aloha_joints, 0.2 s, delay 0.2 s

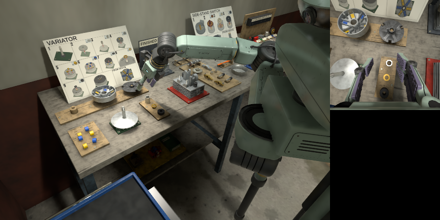R joints 107 108 -78 115 -90 71 47, 624 -368 961, 42 -27 -87, -55 -84 0, 58. Torso joints 606. Base. Camera 405 413 1449, 13 -78 -62, -98 -18 2
[1.860, 1.888, -1.363, 2.002, -1.569, 1.243, 0.818, 0.48, 0.606, 0.000, 0.000, 0.000]

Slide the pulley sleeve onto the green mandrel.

[1.831, 1.901, -1.449, 2.012, -1.653, 1.255, 1.038, 0.48, 0.606, 0.000, 0.000, 0.000]
